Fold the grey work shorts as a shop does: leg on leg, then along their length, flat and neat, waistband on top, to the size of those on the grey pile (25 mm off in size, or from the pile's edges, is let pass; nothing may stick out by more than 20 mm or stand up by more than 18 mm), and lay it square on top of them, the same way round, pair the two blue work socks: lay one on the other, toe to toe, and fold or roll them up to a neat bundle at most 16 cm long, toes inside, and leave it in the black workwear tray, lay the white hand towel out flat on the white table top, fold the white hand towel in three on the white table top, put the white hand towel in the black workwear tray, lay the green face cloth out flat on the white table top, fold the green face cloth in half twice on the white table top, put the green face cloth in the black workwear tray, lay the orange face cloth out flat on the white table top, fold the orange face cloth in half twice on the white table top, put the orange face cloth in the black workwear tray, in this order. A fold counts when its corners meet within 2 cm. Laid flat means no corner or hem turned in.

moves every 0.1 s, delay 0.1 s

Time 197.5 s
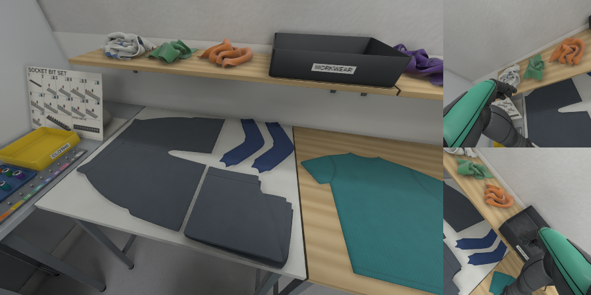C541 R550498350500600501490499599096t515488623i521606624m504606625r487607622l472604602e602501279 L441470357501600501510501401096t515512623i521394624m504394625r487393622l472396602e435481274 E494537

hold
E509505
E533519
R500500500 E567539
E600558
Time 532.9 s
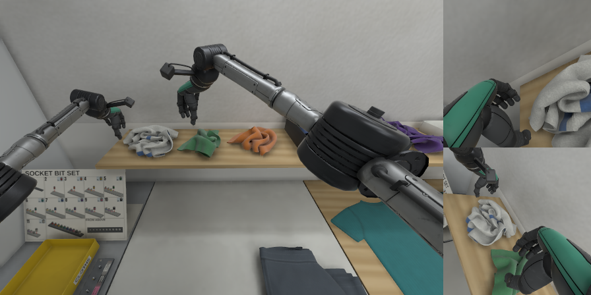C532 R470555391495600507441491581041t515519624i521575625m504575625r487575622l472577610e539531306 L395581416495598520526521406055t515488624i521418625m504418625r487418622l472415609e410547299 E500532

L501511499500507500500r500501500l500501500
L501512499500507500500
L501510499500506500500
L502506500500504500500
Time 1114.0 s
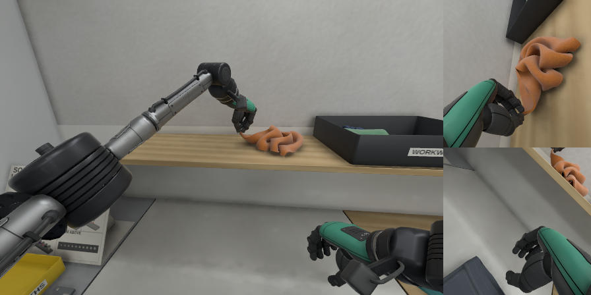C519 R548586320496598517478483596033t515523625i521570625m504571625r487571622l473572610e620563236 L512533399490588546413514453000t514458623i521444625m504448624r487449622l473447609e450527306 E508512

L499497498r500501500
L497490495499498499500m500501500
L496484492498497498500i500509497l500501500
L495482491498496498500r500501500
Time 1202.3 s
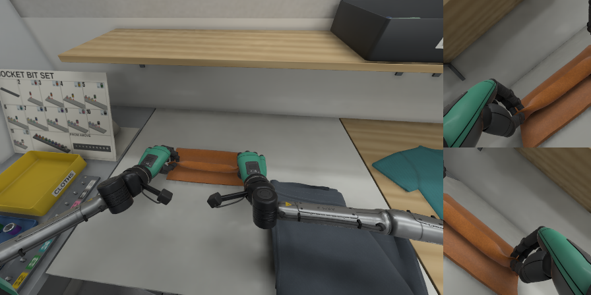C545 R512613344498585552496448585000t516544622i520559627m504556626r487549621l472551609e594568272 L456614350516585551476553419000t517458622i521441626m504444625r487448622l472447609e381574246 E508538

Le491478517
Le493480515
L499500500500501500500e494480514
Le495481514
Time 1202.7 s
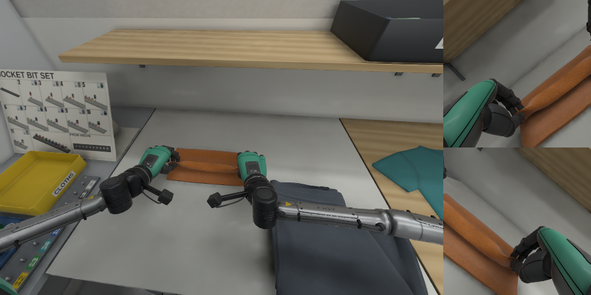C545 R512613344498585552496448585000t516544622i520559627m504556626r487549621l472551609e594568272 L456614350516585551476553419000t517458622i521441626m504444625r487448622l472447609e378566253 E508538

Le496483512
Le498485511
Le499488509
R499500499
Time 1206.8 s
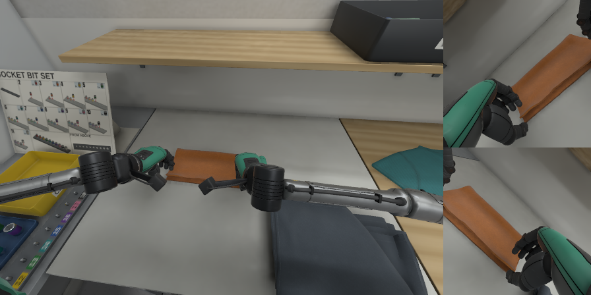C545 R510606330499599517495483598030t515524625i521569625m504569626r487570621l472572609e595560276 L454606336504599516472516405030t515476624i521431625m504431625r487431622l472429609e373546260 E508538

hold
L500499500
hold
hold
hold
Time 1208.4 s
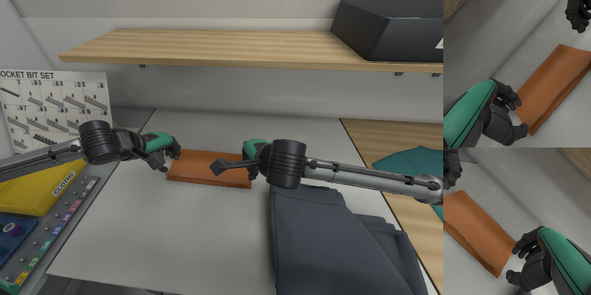C545 R516597330499599515492485599030t515524625i521569625m504569626r487570621l472572609e600556274 L458599340503599510456510411033t514477624i521429625m504429625r487429622l472427609e375548264 E508538

R517488498500498500500 L513494506498514501500t500502500m500498500r500498500l500498500
R517488498500498500500 L513494506498514502500t500501500i500499500m500499500e508504514
R517489497501498500500 L513495507498513502500t500502500i500498500m500498500l501498500
R517489497501498500500 L513495507498513501500m500499500
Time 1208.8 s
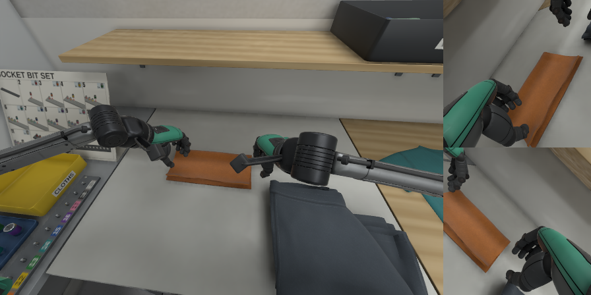C545 R523592329498599516489484598030t515524625i521569625m504569626r487570621l472572609e607553268 L464598342502600506439506421036t515479624i521428625m504427625r487427622l472425609e378551270 E508538

R516489497500498500500 L513495506498513501500t500502500m500498500r500498499l500498500
R516488498500498500500 L513494506498513502500i500499500m500499500l500499500
R517489498500498500500 L513495506498514502500t500502500i500499500m500499500l500498500
R517490497500498500500 L517499503499514501500i500499500m500499500l500499500
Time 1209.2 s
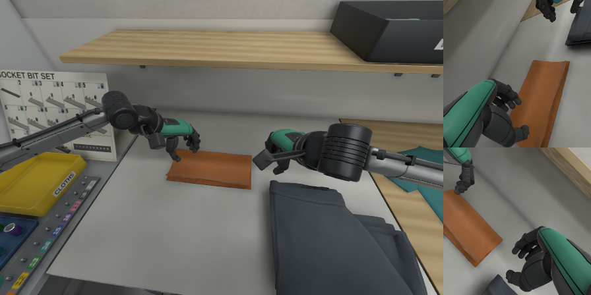C545 R530587328498599516486483598030t515524625i521569625m504569626r487570621l472572609e613549261 L470595345501600503424502435040t515480624i521426625m504426625r487425621l473423609e383554277 E508538

R516491497500498500500 L521502500500514501500t500502500i500498500m500498500r500498500l500498500
R515491497500498500500 L522504498500515501500l500499500
R516492498500498500500 L522504498500515501500t500502500i500498500m500498500l500498500
R516492498500498500500 L523504498500515501500l500499500
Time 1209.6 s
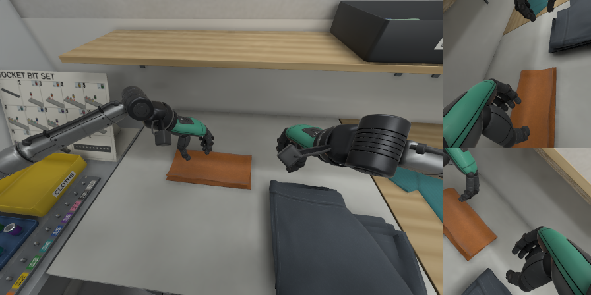C545 R537583327497599517483483597030t515524625i521569625m504569626r487570621l472572609e617546254 L479596345499600502411500454043t515482624i521424625m504424625r487423621l473421609e390558283 E508538

R516492497500498500500 L523504498500515501500t500502500i500498500m500499500r500498500l500498500
R516492497500498500500 L523504499501515501500m500499500l500499500
R516491497500497500500 L523504498501515501500t500502500i500498500m500498500l500498500
R515491497 L523504498500515501500
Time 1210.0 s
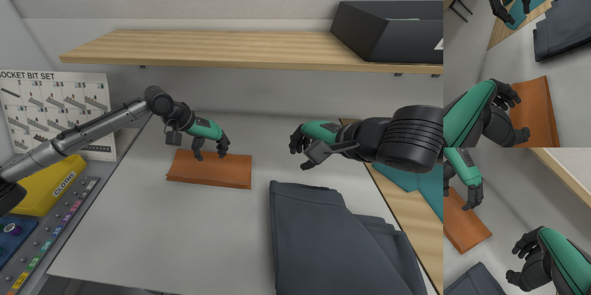C545 R544580326497599517480483596030t515524625i521569625m504569626r487570621l472572609e621543246 L489599344498600503403499475047t515484624i521422625m504422625r487422621l472420609e398561290 E508538

R515492497500498500500 L523505498500514501500
R511495499 L525508497501512501500
R506499500 L527511495501510501500
R504500500 L528511495501509501500
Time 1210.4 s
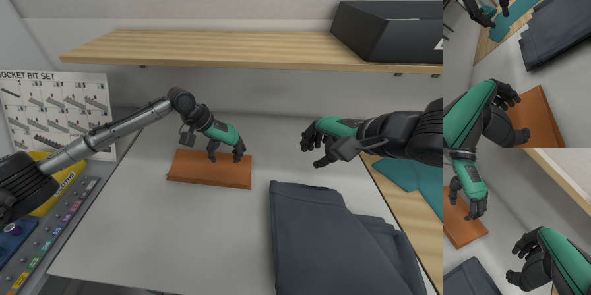C545 R550577325497599517477483596030t515524625i521569625m504569626r487570621l472572609e623540239 L500602343497600504400497495049t515485624i521421625m504421625r487421621l472419609e408564296 E508538

R504500499 L528511495501509501500e524502511
R504500499 L529512495501509502500
R503500499 L527511495501508501500
L517506497501505500500
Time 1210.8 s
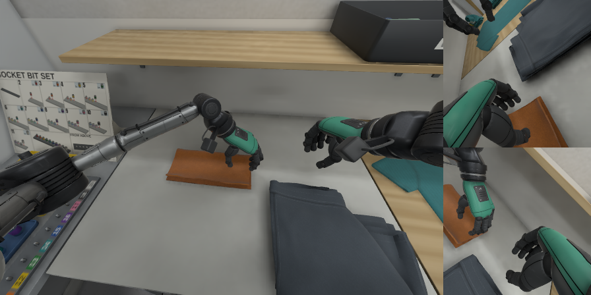C545 R551577325497599517477483596030t515524625i521569625m504569626r487570621l472572609e624540238 L512607341495600505401494509049t515485624i521421625m504421625r487421621l472419609e419565300 E508538

L505502499
hold
R500499500
hold
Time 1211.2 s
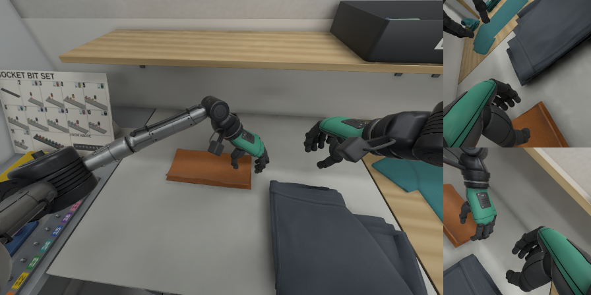C545 R552577325497599517477483596030t515524625i521569625m504569626r487570621l472572609e624539237 L515608341495600506401494512049t515485624i521421625m504421625r487421621l472419609e422566301 E508538

L500500500
L500505500
L500509500
L500511500
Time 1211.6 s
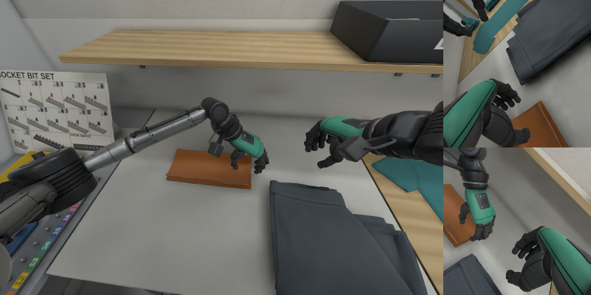C545 R552577325497599517478483596030t515524625i521569625m504569626r487570621l472572609e624539237 L515610341495600506401494512049t515485624i521421625m504421625r487421621l472419609e422566301 E508538

L500512500
L500512499
L500512499
L500511500
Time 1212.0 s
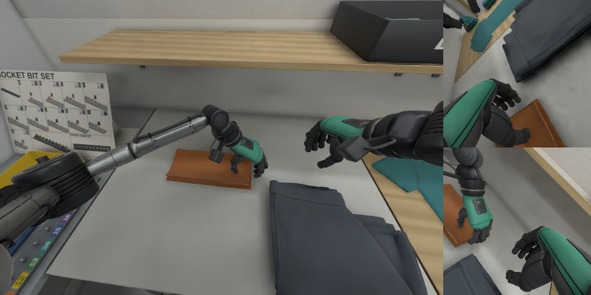C545 R552577325497599517478483596030t515524625i521569625m504569626r487570621l472572609e624539237 L515615341495600506401494512049t515485624i521421625m504421625r487421621l472419609e423568300 E508538

L500511500500500501500
hold
L500502500
hold
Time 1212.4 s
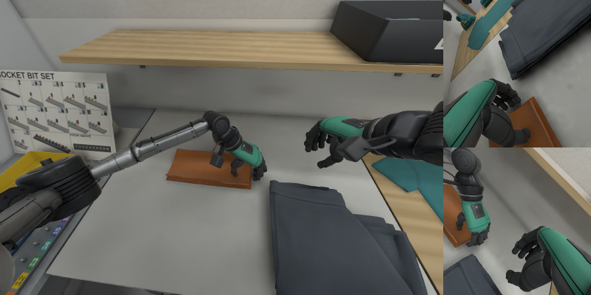C545 R552577325497599517478483596030t515524625i521569625m504569626r487570621l472572609e624539237 L515619341494600506401493512049t515485624i521421625m504421625r487421621l472419609e423570299 E508538

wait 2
L500501500
L500503500
L500504500
L500504500
L500505500
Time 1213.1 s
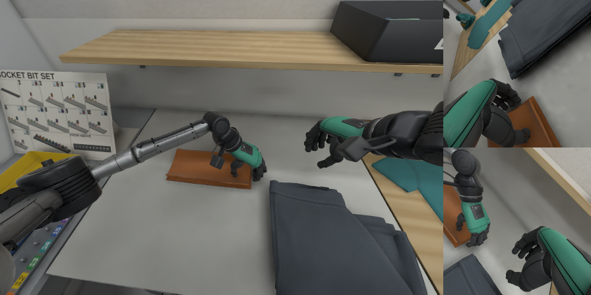C545 R552577325497599517478483596030t515524625i521569625m504569626r487570621l472572609e624539237 L515620341494600506401493512049t515485624i521421625m504421625r487421621l472419609e424570299 E508538

hold
L499505500t501499500
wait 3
Li500498501
Lt501498501
hold
hold
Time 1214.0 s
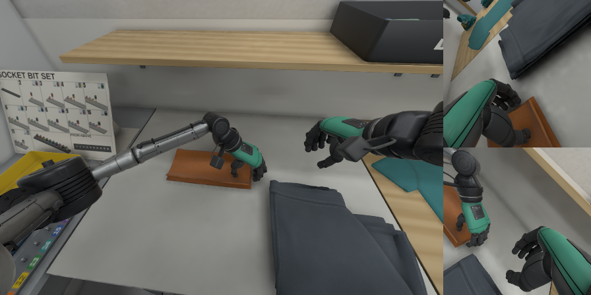C545 R552577325497599517478483596030t515524625i521569625m504569626r487570621l472572609e624539237 L515620341495600506401494512049t515486625i521422626m504421625r487421621l472419609e424571299 E508538

Lt501498500
L499505500500500502500i500497500
L499505500500500503500t501497500i500501500m500501500r501504500l500505500
L498505500t501493499i500505500m500502500r501506500l500507500
L497505500500500502500t501486498i500508499m500504499
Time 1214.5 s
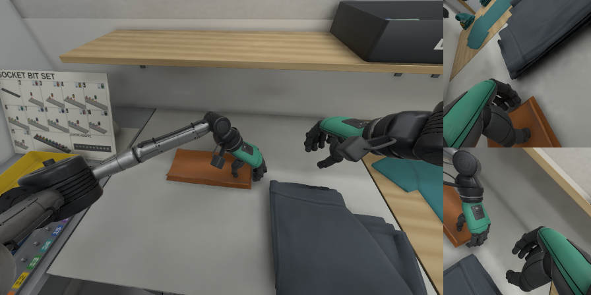C545 R552577325497599517478483596030t515524625i521569625m504569626r487570621l472572609e624539237 L515620341493600506401493512048t515485625i521422625m504421625r487423621l472421609e424570300 E508538

L496505500t501478495i500513498m500506499r500504500l500504500
L495505501500500502500t501481496i500513498m500507499r500503500l500503500
L496504500500500502500t501482495i499512498m500508499r500505500l500504500
L497503500t501490497i499508499m500507499r500506500l500505500
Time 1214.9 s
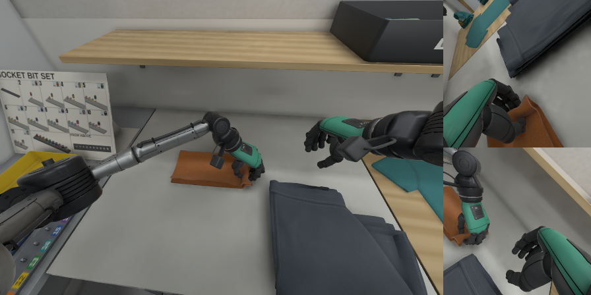C545 R552577325497599517478483596030t515524625i521569625m504569626r487570621l472572609e624539237 L514620341492600506401491512019t516465621i521434624m504428624r488429621l472427609e424570299 E508538

R500500500 L497503500500500502500t500497500i500505500r500506500l500506500
L497503500t500501501m500503500r500505500l500505500
L496504500500500502500t500503502i500502500r500504500l500504500
Lt500504502i500501500m500501501r500503500l500503500
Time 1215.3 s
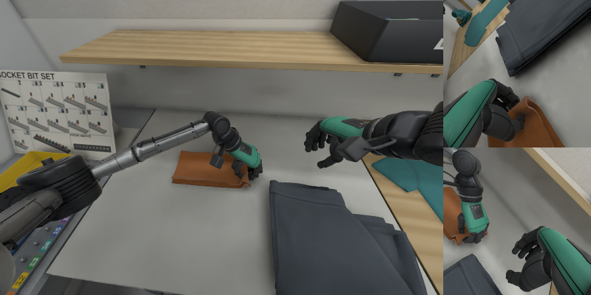C545 R552577325497599517478483596030t515524625i521569625m504569626r487570621l472572609e624539237 L513620341491599506401490512012t516462621i521437624m504433624r488436621l472433609e424570300 E508538

L497505500t499505502i500500501l500503500
Lt499505502r500502500
Lt499505502r500502500l500502500
Lm500501500r500502500
